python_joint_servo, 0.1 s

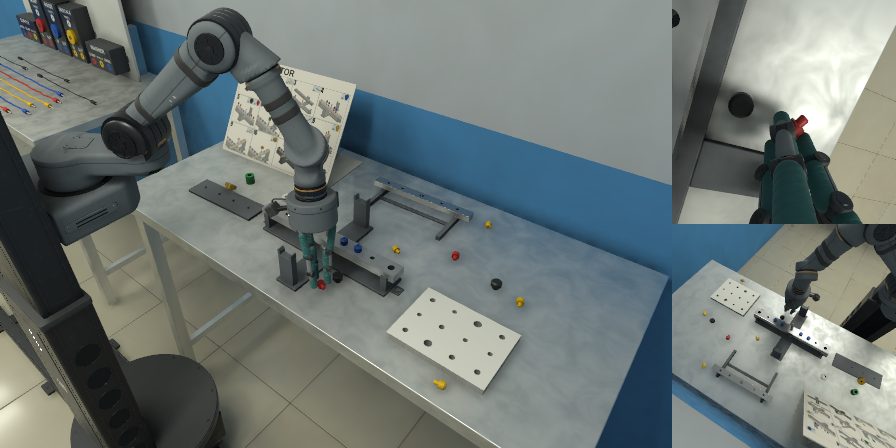R joints 51 13 41 110 -25 29 -31, 291 -482 39, -8 -13 -99, -42 -90 15, 21. Torso joints 797. Base. Camera -277 -1011 777, 61 51 -61, 64 -77 -1
arm.servo_j([0.885, 0.235, 0.712, 1.925, -0.440, 0.511, -0.537])
arm.gripper.move(0.021)
torso.move(0.797)
base.move(0.000, 0.000, 0.000)

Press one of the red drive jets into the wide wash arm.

arm.servo_j([0.769, 0.269, 0.633, 2.047, -0.799, 0.478, -0.402])
arm.gripper.move(0.010)
